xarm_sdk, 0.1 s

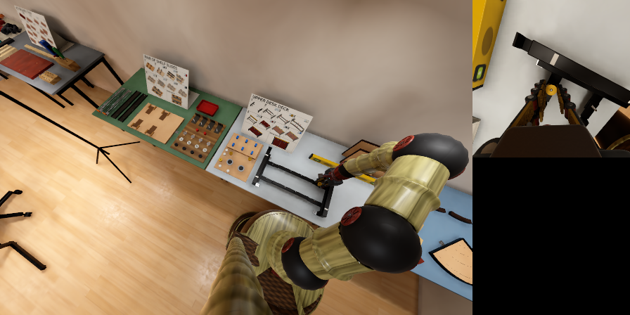R 497 -154 65, 0 0 -100, -88 -48 0, 23. Base. Camera 33 216 1057, 36 18 -92, 44 -90 0
arm.set_servo_cartesian([497.1, -153.7, 65.4, -179.9, -0.3, -61.2])
arm.set_gripper_position(148)
base.move(0.0, 0.0, 0.0)

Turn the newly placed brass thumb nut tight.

arm.set_servo_cartesian([496.8, -153.4, 65.8, -179.5, -0.2, -93.2])
arm.set_gripper_position(1)
base.move(0.1, 0.1, 0.0)
